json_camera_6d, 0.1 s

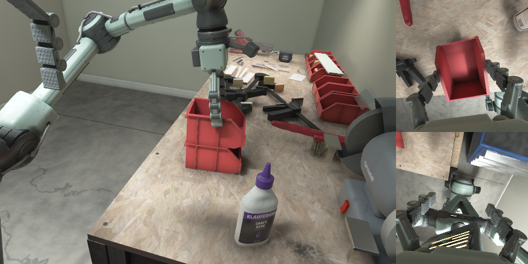R -187 -22 266, -6 86 50, -24 47 -85, 116. L 51 -47 636, 11 87 47, -16 48 -86, 103. Camera 1317, 6 -86 -50
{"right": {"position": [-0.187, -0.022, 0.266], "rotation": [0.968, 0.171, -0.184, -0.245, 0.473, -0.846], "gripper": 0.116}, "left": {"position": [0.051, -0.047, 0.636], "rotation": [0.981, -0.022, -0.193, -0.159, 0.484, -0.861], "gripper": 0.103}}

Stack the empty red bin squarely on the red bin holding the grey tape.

{"right": {"position": [-0.187, -0.022, 0.266], "rotation": [0.968, 0.171, -0.184, -0.245, 0.473, -0.846], "gripper": 0.116}, "left": {"position": [0.051, -0.047, 0.636], "rotation": [0.981, -0.021, -0.192, -0.159, 0.483, -0.861], "gripper": 0.116}}
